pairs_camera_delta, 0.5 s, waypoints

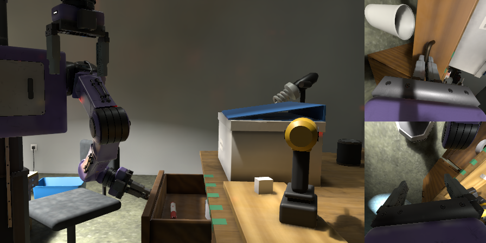R -215 -109 656, -1 100 9, 72 -5 69, 94. L -125 253 1093, 91 41 1, 41 -91 -9, 10. Camera 1100, 1 -100 -9

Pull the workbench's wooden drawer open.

R: position x=-2 y=+0 z=+0 rotation rx=+0.0 ry=+0.0 rz=-0.1 | L: position x=-7 y=+0 z=+1 rotation rx=+0.2 ry=-0.2 rz=+0.8 grip=+28
